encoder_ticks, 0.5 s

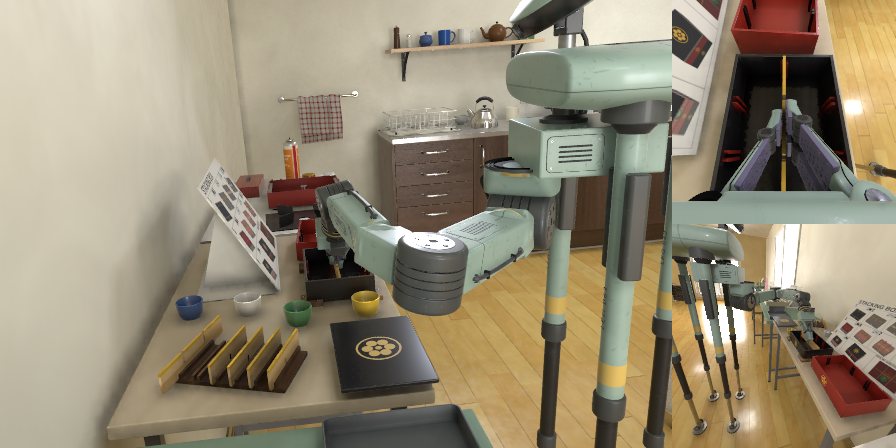R joints -61 93 83 134 -105 -51 -168, 592 -201 861, 9 -68 -73, -99 -13 0, 3. Torso joints 575. Base. Camera 506 981 1290, 6 -96 -28, -100 -5 -7
1352,3102,2990,3568,850,1469,139,3,575,0,0,2048

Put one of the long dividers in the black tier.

1353,3094,3008,3570,868,1477,140,18,575,0,0,2048
